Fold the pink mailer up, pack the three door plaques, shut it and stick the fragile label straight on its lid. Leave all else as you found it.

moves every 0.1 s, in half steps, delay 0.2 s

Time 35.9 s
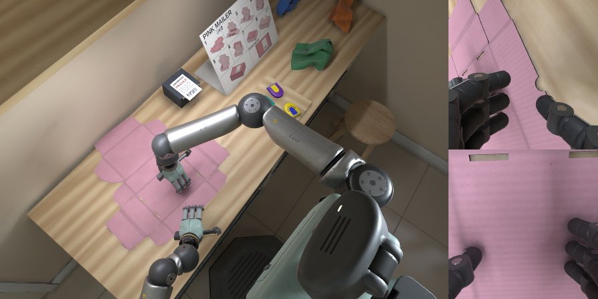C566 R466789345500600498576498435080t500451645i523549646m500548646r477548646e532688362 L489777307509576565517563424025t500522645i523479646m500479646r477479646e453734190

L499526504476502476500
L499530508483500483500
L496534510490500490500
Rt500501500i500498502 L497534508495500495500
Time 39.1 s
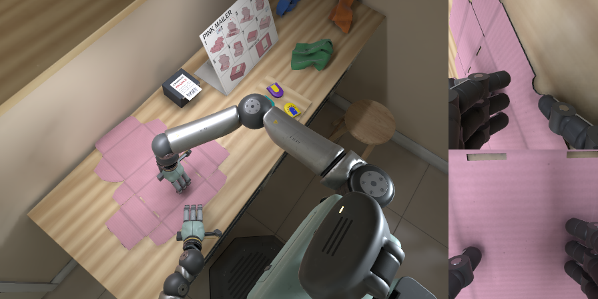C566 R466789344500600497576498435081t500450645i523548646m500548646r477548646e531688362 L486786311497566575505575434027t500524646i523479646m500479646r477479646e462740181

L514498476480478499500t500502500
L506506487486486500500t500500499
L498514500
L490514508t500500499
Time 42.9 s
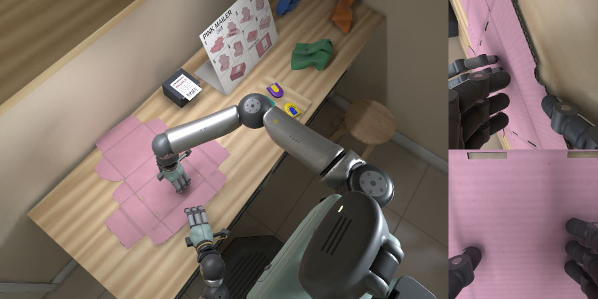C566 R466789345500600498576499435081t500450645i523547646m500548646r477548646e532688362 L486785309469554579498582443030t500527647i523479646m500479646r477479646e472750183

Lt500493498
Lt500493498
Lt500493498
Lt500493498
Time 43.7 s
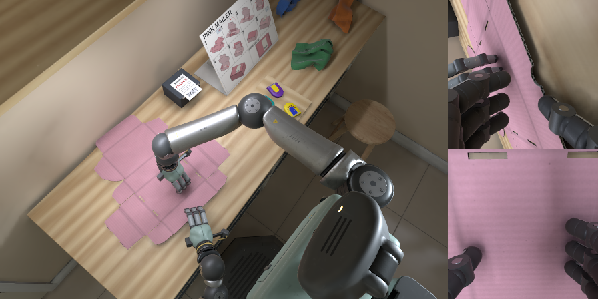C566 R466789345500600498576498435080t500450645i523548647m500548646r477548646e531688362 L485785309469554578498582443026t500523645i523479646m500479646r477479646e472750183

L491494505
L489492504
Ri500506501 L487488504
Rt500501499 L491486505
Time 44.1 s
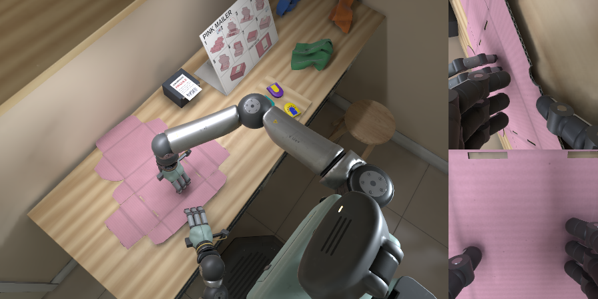C566 R466789345500600498576498435080t500450645i523547647m500548646r477548646e531688362 L485785308469554579498582443025t500521645i523479646m500479646r477479646e472749183

L491486507
Ri500507501 L491484507t500496499
L491482507
Rt500499500 L491482507t500497499
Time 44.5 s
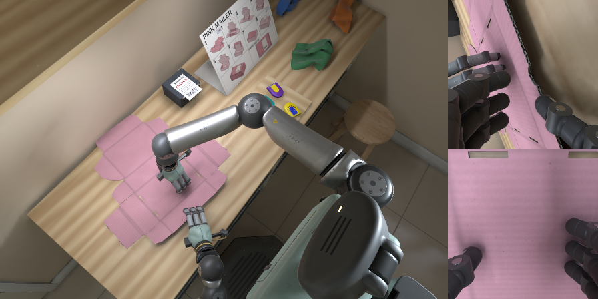C566 R466789345500600498576498435080t500451645i523547646m500548646r477548646e531688362 L485784309469554579498582443024t500521645i523479646m500479646r477479646e471749182

L490480508500504498500
L490478510497510493500
L490476512497512491500
L488478510498512489500
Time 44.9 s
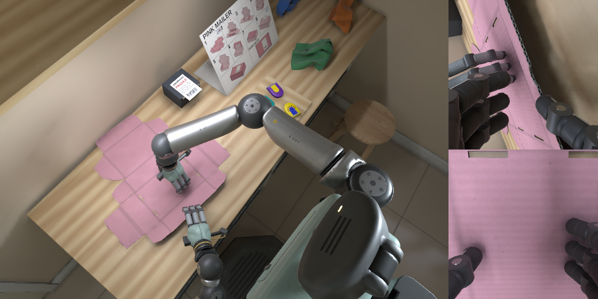C566 R466789345500600497576498435080t500451644i523548646m500548646r477548646e531688362 L484781309471554579498582443025t500522645i523479646m500479646r477479646e469747182

L488476512498512489500
L485478514495512491500
Rt500499501i500507502 L481478515493512491500
L479476517494512489500
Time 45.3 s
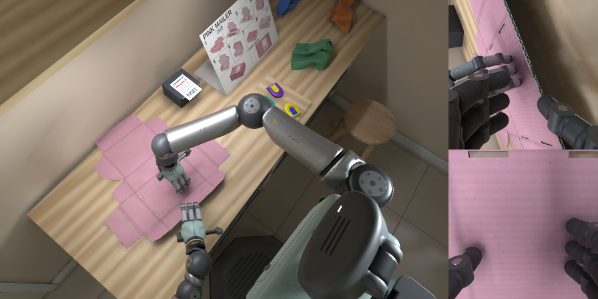C566 R466789345500600498576498435080t500451644i523548646m500548646r477548646e531688362 L482777311482559579500580441026t500523645i523479646m500479646r477479646e458736182

L477480518496512489500
Ri500508501 L476482520496510489500t500495498
L483488513497506493500
hold
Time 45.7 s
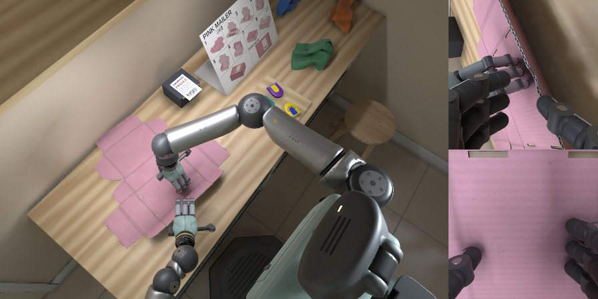C566 R466789345500600498576498435080t500450645i523547647m500548646r477548646e531688362 L479773314494563578502578437025t500522645i523479646m500479646r477479646e449727186

L497496504500502502500t500497499
hold
Lt500498499
Ri500508501 L502498500t500501500i500498500m500498500r500498500
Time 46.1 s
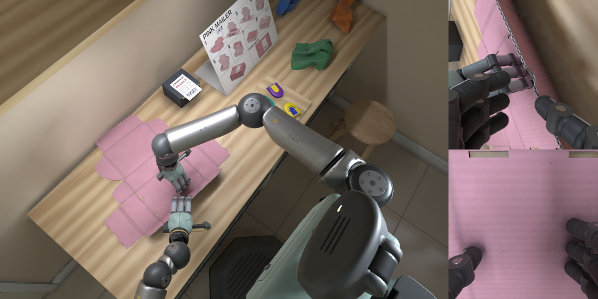C566 R466789345500600498576499435080t500451645i523548646m500548646r477548646e532688362 L477772315498564577502577436023t500520644i523479646m500479646r477479646e447725188

L519500485500510500500t500505500i500495500m500495500r500495500
R506516503 L538506470500522500500t500510500i500492500m500492500r500492500
R494492525499502506500t500499499 L544518467502524500500t500513499i500490500m500490500r500490500
R480466555497504508500 L540536470502520500500t500513500i500490500m500490500r500490500e511496473
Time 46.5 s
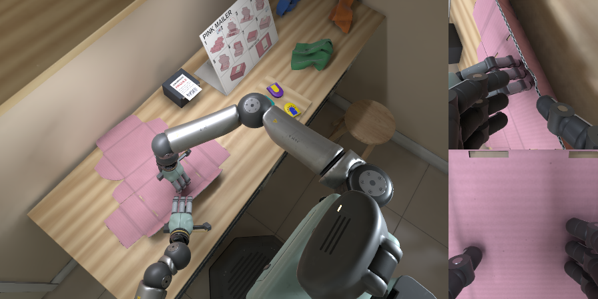C566 R466789345500600498576499435080t500451645i523548646m500548646r477548646e532688362 L479772314501564576501576436028t500523645i523477646m500477646r477477646e448725187

R470462580497506508500i500499500 L523548486500520502500t500508500
R466480594497506506500i500494499 L510552500500522502500
R464498593497504504500i500494499 L503534505500516500500
R462502589497504504500
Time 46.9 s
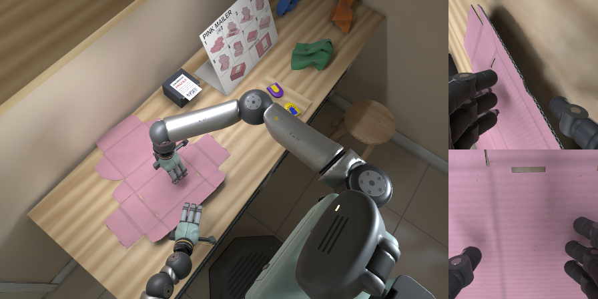C566 R461784355497600496575499433081t500450645i523555647m500548646r477548646e532686363 L486779308513564576489577437051t500536644i523466646m500466646r477466646e449724181

R469508572499504504500i500498500e449530428
R477514551501504504500e454544423 Lt500501501
R485516530 L502500498
R494520509502500502500t500501500 L502500500
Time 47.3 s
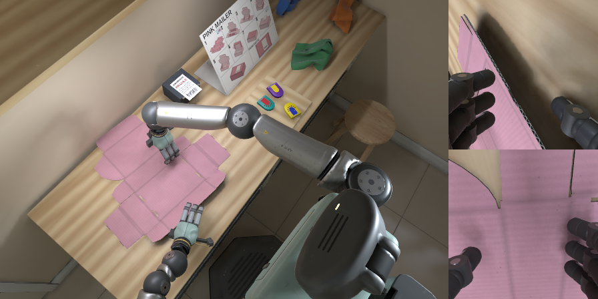C566 R453785374495600493572499431081t500450644i523549646m500548646r477548646e524690352 L486784309518564575485577438053t500536644i523465646m500465646r477465646e450725182

R502524502 L487496518
R506526501 L469488541
R506528499 L466462545500504500500t500501500
L472434534500508500500
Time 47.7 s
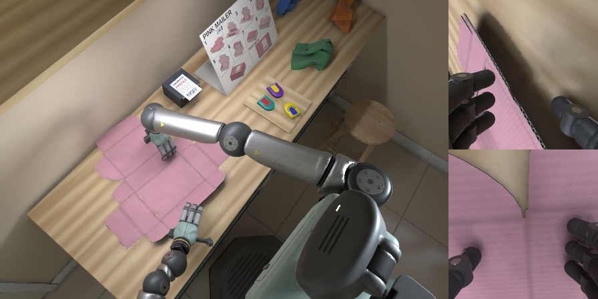C566 R450788378494600494572500430081t500450644i523549646m500548646r477548646e520697343 L485783310518564575485577438054t500537645i523465646m500465646r477465646e449725183

L475418526500510500500
Ri500500502 L478416525500508500500
Ri500501503 L475416528498508500500
L470420533498508500500
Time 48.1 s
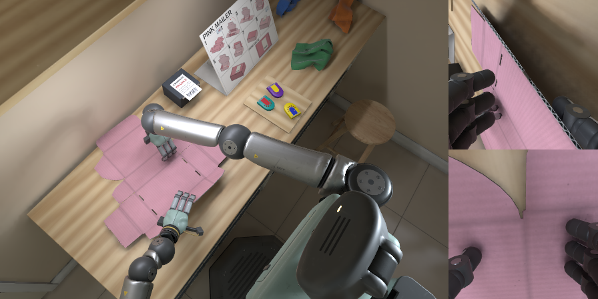C566 R451789378496600494572498430080t500450644i523547645m500548646r477548646e519698343 L478771317522564574482577439055t500538645i523465646m500465646r477465646e444721190

L463426538500508502500t500498499
Ri500502503 L458432543500508502500e476464545
R502524502501498506500 L453438547500508500500
Ri500503503 L448444552500508500500t500498500
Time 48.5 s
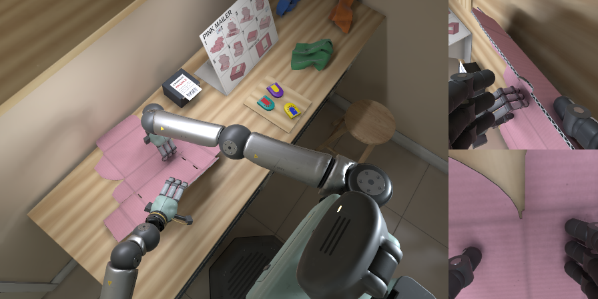C566 R451789378496600494572498430080t500450644i523547645m500548646r477548646e519698342 L471754324526564572479577440056t500539645i523465646m500465646r477465646e439714198

Ri500503503 L443452557500506502500
Ri500503503 L441460559500504502500t500498500
Ri500504503 L441468561
L443476557
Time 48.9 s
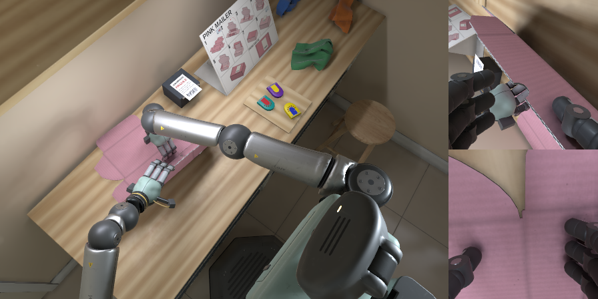C566 R451788378496600493572498430080t500450644i523547646m500548647r477548646e519698343 L460742334530564571476577441054t500537645i523465646m500465646r477465646e435708210

L487496516
Ri500504502 L543518463
Ri500504502 L572534433500498500500
R504528501 L575542432500496500500e511526427
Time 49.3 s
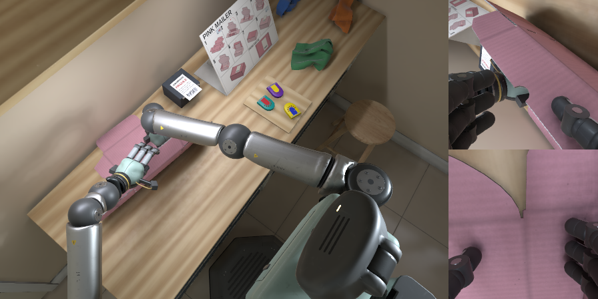C566 R451788378497600493572498430080t500450644i523548647m500548647r477548646e519697343 L451738344531564570475577441053t500536645i523465646m500465646r477465646e434705219

L572558437500492500500t500501500e514526429
L566568444500492500500
L559572443500494500500t500501501
Ri500505501 L553570438500494500500t500501501
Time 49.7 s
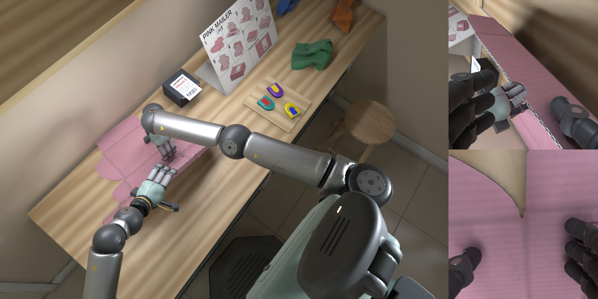C566 R451788378496600493572498430080t500450644i523547647m500548647r477548646e519697343 L466747329528564572477577440053t500536645i523465646m500465646r477465646e437710204

L546556423502498498500t500501500
Ri500505501 L534536408502504498500
L500518405502508498500
L468506405502510498500
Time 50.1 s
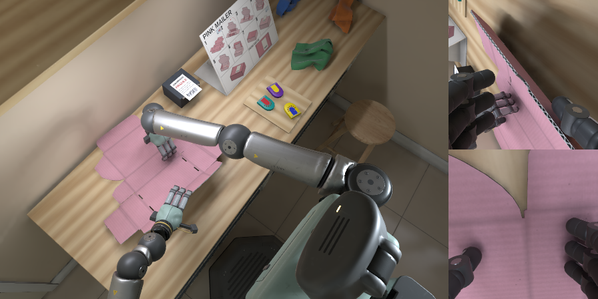C566 R451788378497600493572498430080t500450644i523548647m500548647r477548646e519698343 L477762314525564573480577440054t500537645i523465646m500465646r477465646e442715188

Ri500505502 L445498409502508498500
L439494416502508498500
L457496444
L483498479
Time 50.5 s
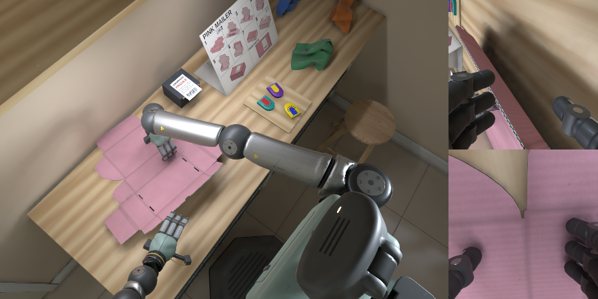C566 R451788378496600493572498430080t500450644i523548646m500548647r477548646e519698343 L472764293529562573477579443055t500537645i523465646m500465646r477465646e449703167

hold
hold
L502498502500500500500
R504524503 L500498500
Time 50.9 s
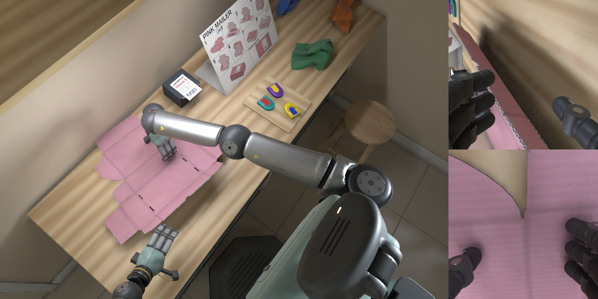C566 R451788378496600493572498430080t500450644i523548647m500548647r477548646e519698343 L466763286532561572476579444055t500537645i523465646m500465646r477465646e452696161

R507494505e511478528 L473500481502502500500
R515452509501500506500 L436500459502506498500
R532422516i500502500 L416498443504508499500
R557414520i500497498 L411496438504508499500
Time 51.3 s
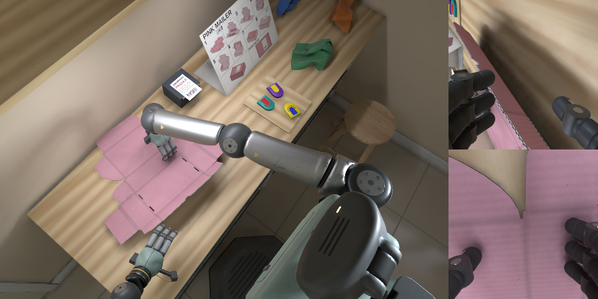C566 R452788378497600493572498430080t500450644i523550648m500548647r477548646e520696345 L463763284532561573476579444055t500537645i523465646m500465646r477465646e452695160

R579430524499498504500i500496498e595428608 L410498456504508499500
R591446526i500497499e598442590 L403500483506506499500
R597460527 L407504521508500501500
R596466521 L416504552508492503500
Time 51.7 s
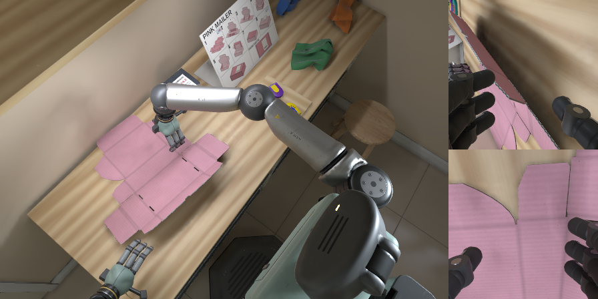C566 R462772382493600494572501431080t500451644i523549647m500548647r477548646e536678367 L444763273537558573473581448055t500537645i523465646m500465646r477465646e454690158

R597478504498500500500 L425504570507490505500e465546561
R600492483 L430504575507490505500
R596512464496500499500 L434502578507490505500
R585528454 L432502576505490505500
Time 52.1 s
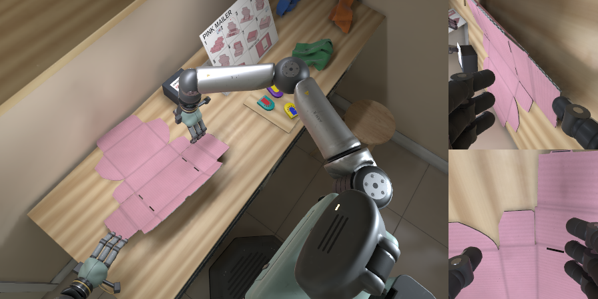C566 R482765386492599494572501431080t500451644i523548647m500548647r477548646e559671382 L424764281534554577474584453055t500537645i523465646m500465646r477465646e448700168

R562556460498500500500 L430504577507490507500
R537580476 L434506578507490505500
R520584487498500500500 L439510585507490505500
R507566497 L447514586507490505500
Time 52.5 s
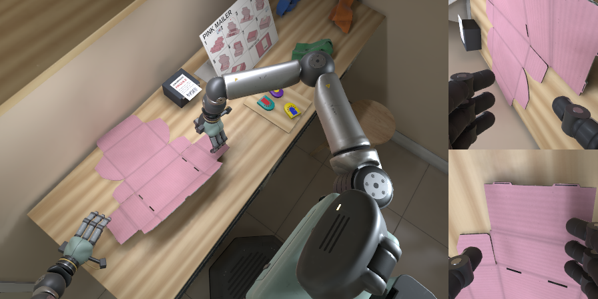C566 R499771378492599492572501431080t500451644i523548647m500548647r477548646e575674388 L409765298527551582474586455055t500537645i523465646m500465646r477465646e441708184

R504550499 L456520590507490505500
R504536499 L464524593507490505500
R504526501 L470526594507488505500
R504526501 L469528596509488506500
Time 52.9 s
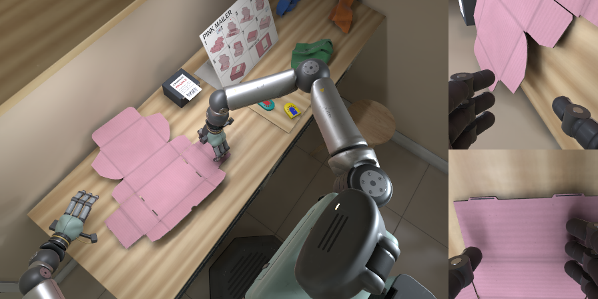C566 R502787376492599491572500431080t500451644i523548647m500548647r477548646e574683389 L396768317520547586474587459055t500537645i523465646m500465646r477465646e438713204

R504528499 L468530594507490505500
L470532594505490505500e525496640
Ri500498503 L480520568503492505500e523494601
R506524499t500499501 L493506529
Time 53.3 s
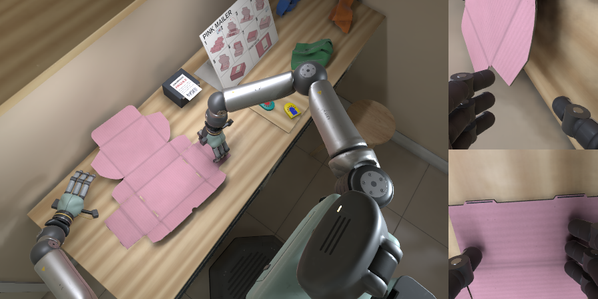C566 R502789376494599491572498431080t500451644i523549644m500548647r477548646e572684388 L389774338513542590475589462055t500537645i523465646m500465646r477465646e439716229

Ri500497504
hold
Ri500497504
Ri500497504
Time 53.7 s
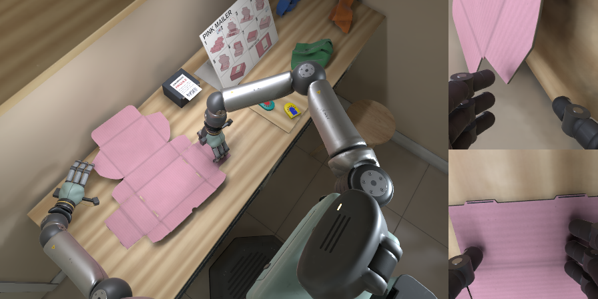C566 R502789376494599491572498431079t500451645i523549645m500548647r477548646e572684388 L386777346509541591474589463055t500537645i523465646m500465646r477465646e442715241

L504498503
Rt500498500
hold
Ri500496503 L504498501
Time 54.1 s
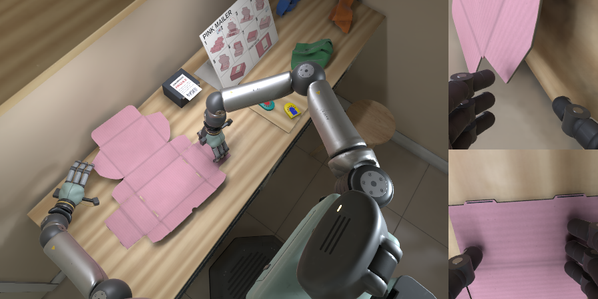C566 R502788376495599491572497431080t500451645i523549646m500548647r477548646e571684388 L386777346509541591474589463055t500537645i523465646m500465646r477465646e442715241

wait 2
L516504523
Rt500498500 L532508548
L543506558
Ri500496503 L543500556500500500500
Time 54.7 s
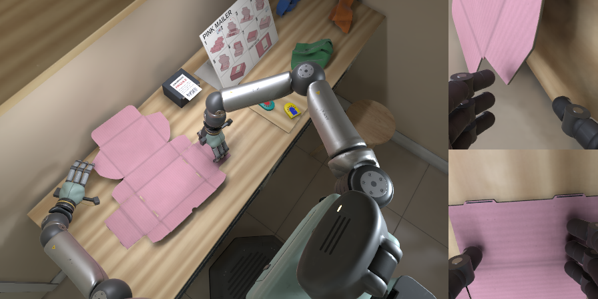C566 R502788376495599491572497431080t500451645i523549646m500548647r477548646e571684388 L387777348509541591474589463055t500537645i523465646m500465646r477465646e442716242

Rt500498500 L544494550502500500500
L547486545504504503500
L540466527506512511500
L527448507509522520500
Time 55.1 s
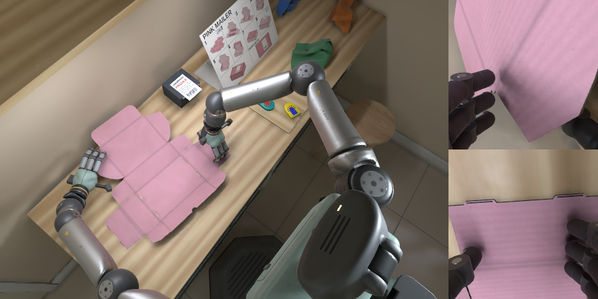C566 R502788376495599491572497431080t500450645i523549646m500548647r477548646e571684388 L396778360509540591474589463055t500537645i523465646m500465646r477465646e445718247

L525442494510526524500
L526442490510528524500
Ri500495503 L531450485508528524500t500499500
L531454483508528524500
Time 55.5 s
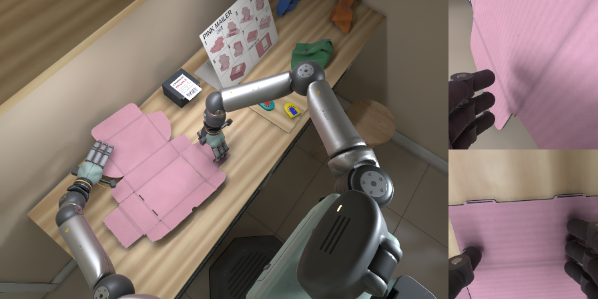C566 R502788376496599491572497431081t500450645i523549646m500548646r477548646e571684388 L403768363517536592458587473055t500538645i523465646m500465646r477465646e442715243

L534460479506528523500
L532460477506526523500
L535462474508528524500
L536464470508528526500
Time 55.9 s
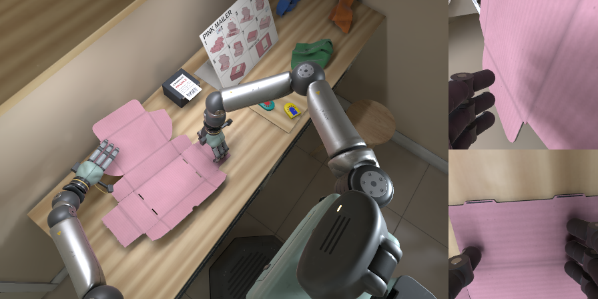C566 R502788376496599491572497431081t500450645i523549647m500548646r477548646e571684388 L409758359529535589439578489055t500537645i523465646m500465646r477465646e438710237

L536468468508528524500
Rt500500499 L537470464506526523500
L539470462508528524500
L541474460508528522500
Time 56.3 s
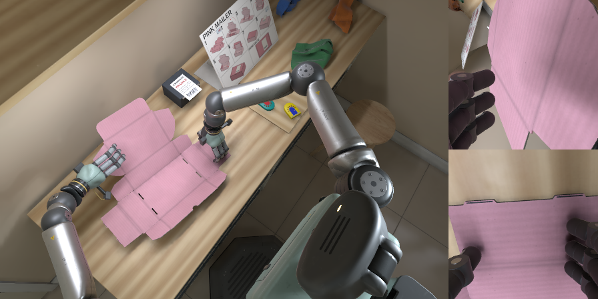C566 R502788376496599491572497431081t500450645i523549647m500548647r477548646e571684388 L417751352540537584425566507055t500537645i523465646m500465646r477465646e435704230

Rt500501500 L542482457508528522500e491468472
Ri500494502 L545490451508530522500e493466470
L546502447509530520500
L546510445509530520500
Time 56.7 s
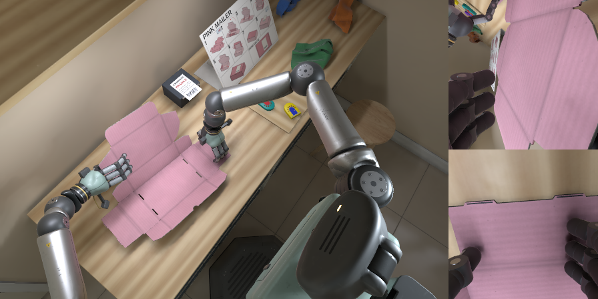C566 R502788376496599490572496431081t500450644i523549647m500548647r477548646e571684388 L425745343550539577418550527055t500537645i523465646m500465646r477465646e433697222

L546520443511530520500
L547530439512528522500
Rt500500501 L547542437516524523500t500498500
L542548442518520523500
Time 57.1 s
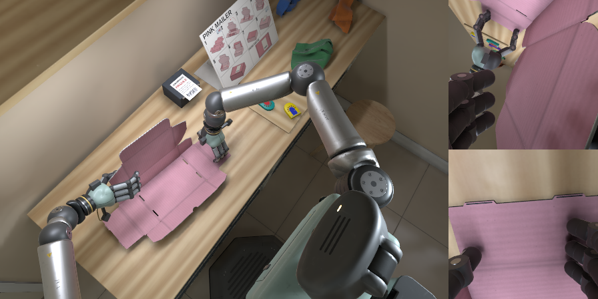C566 R502788376496599491572496431081t500450644i523549646m500548647r477548646e571684388 L435747331559543568419534548055t500538645i523465646m500465646r477465646e432692214

L540554446518520525500
L539556448518518527500
L539552452518516525500t500498500
L540550456518518525500
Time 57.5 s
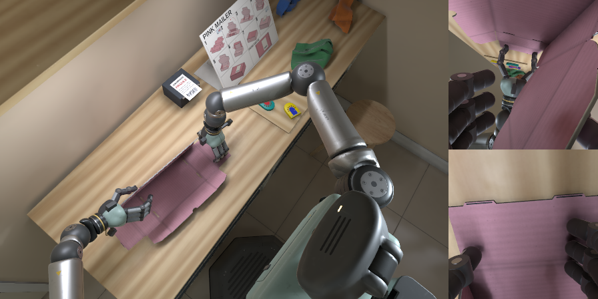C566 R502788376495599491572497431081t500450645i523548646m500548647r477548646e571684388 L444758317562546564425511565055t500538645i523465646m500465646r477465646e433693203

Ri500494503 L537550460518518525500
Rt500501500 L533550463516516523500
L522532479510510514500
L509512493503504505500t500497500
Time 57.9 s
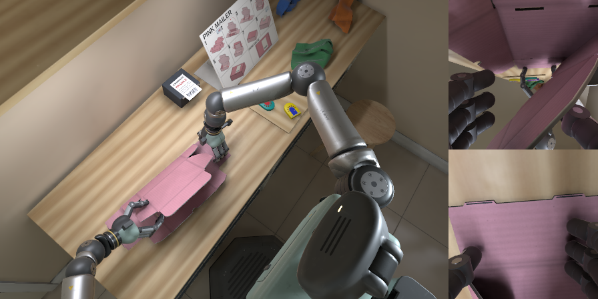C566 R502788376495599491572497431081t500450645i523548646m500548647r477548646e571684388 L452769307561549563434487574055t500537645i523465646m500465646r477465646e435695196

hold
Ri500493503 Lt500496500
hold
hold
